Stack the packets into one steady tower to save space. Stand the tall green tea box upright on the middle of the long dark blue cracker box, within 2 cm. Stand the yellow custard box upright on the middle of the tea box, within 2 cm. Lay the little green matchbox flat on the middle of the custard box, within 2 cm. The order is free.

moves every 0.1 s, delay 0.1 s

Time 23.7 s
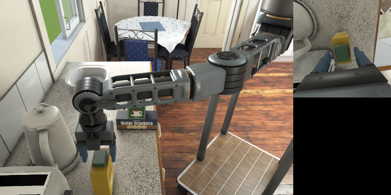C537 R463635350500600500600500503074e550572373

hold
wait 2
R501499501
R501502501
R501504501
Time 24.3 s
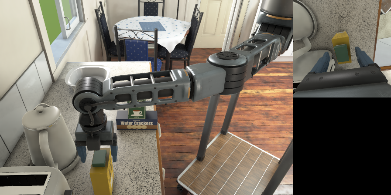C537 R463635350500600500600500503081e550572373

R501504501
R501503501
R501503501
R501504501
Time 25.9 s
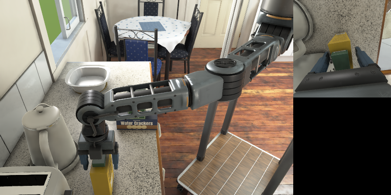C537 R463645350500600500600500503081e550577373

R501503500
R501503501500500500500
R501500501
hold
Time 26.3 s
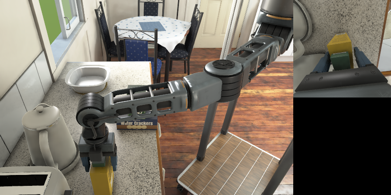C537 R463647350500600500600500503068e550579373

hold
hold
R501498501500500500491
hold
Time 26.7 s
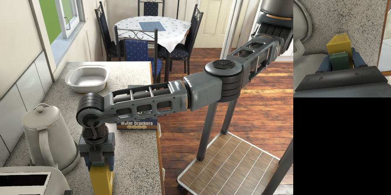C537 R463647350500600500600500503054e550579373

R501493501
R501484501
R502470504500496500500
R504456509500489500500
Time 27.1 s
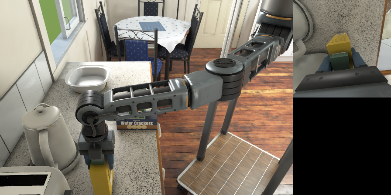C537 R463645350500600500600500503054e550577373

R506451517500484500500
R509451525500480500500
R511456532500478500500
R513460536500477500500
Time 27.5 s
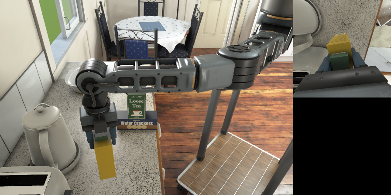C537 R466624358500600500596500529054e554566370

R513463539501476500500
R514466540501476500500
R514468541500475500500
R514470541500475500500
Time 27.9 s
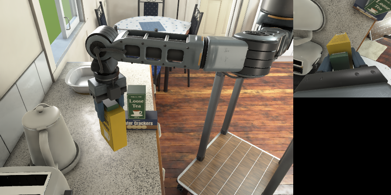C537 R471610374500600500580500561054e560556367

R514472542500475500500
R515473543501475499500
R515474544501475499500
R515475545500476500500
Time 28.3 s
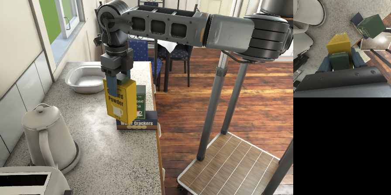C537 R476600390500600500555500583054e563546368

R516476547500476500500e500481509
R517478548500477500500e496493507
R516482546500479500500e494496507
R515487544500482500500e493495508
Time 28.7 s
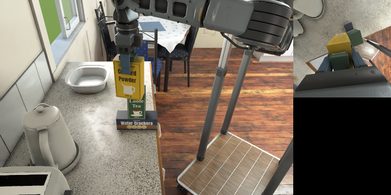C537 R483590412500600500519500598054e563539371

R513494538501486500500e491503505
R510504528501491500500e491510502
R506509518500495500500e493510501
R503508508e496507500
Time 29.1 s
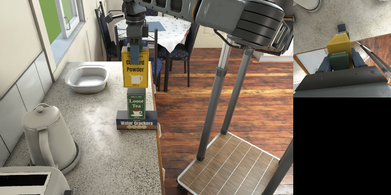C537 R487590425500600500502500600054e560540373

R502504503e499504499
R501501501e500502499
hold
hold
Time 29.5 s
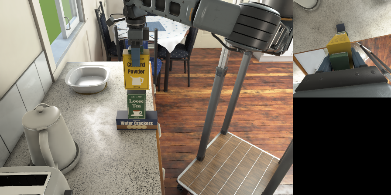C537 R488593427500600500500500600054e559542373

hold
hold
hold
R501497500
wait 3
R501499500
R500501500
R500504501
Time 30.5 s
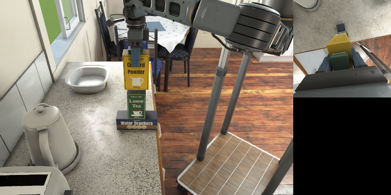C537 R488593427500600500500500600054e559542373

R500505501
R500505501
R501503501
R501501501
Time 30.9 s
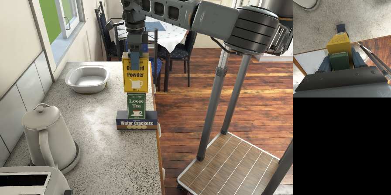C537 R487596427500600500500500600054e558543373

R501500500
hold
hold
R501499501
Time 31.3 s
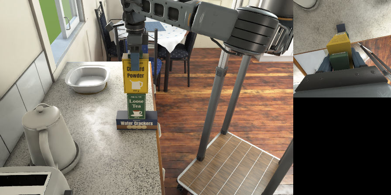C537 R487597427500600500501500600054e558544373

hold
R501497501
hold
hold
hold
R501499501500500500517
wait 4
R501498500
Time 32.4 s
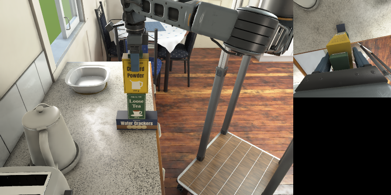C537 R487597427500600500500500600070e558544373

R501497500500500500523
R501491501
R501483501
R501470501
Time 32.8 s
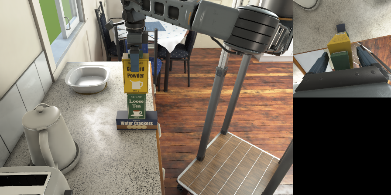C537 R487595427500600500500500600093e558543373

R501458501
R502455507
R503459515
R504467527
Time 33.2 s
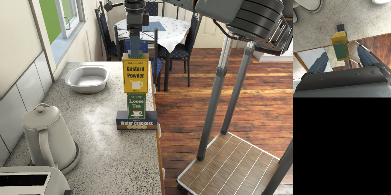C537 R487581428500600500500500600094e559535376

R506475538
R506484540
R505490535
R504494525
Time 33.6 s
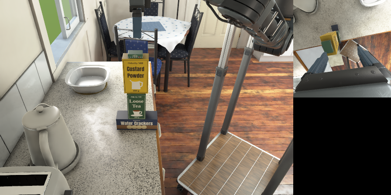C537 R489570443500600500500500600094e555528384

R503496516
R502497508
hold
hold
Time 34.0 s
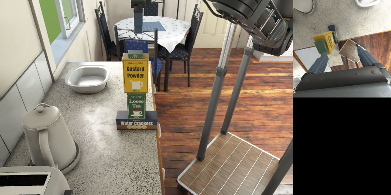C537 R490569449500600500500500600094e553527388

hold
hold
hold
R501499501
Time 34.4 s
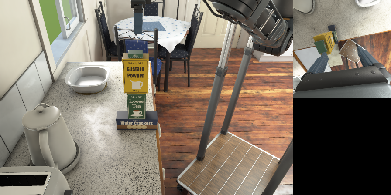C537 R490569449500600500501500600094e553527388

hold
hold
hold
hold
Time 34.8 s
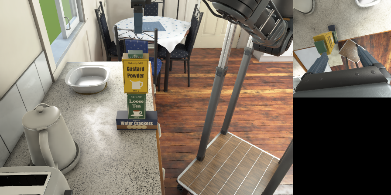C537 R490569449500600500500500600094e553527388

done
